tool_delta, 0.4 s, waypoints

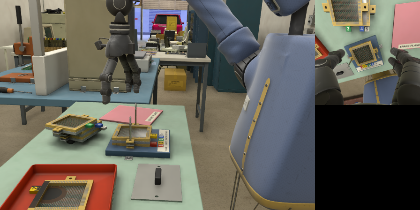R -111 218 856, 0 100 0, 43 0 90, 128, tips 0 -76 176, 15 74 178, -15 74 178. Base. Camera 379, 1 29 96, 100 -3 0

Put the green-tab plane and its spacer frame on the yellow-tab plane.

R556477501500501422501t500500500i500500500m500500500 B500500500
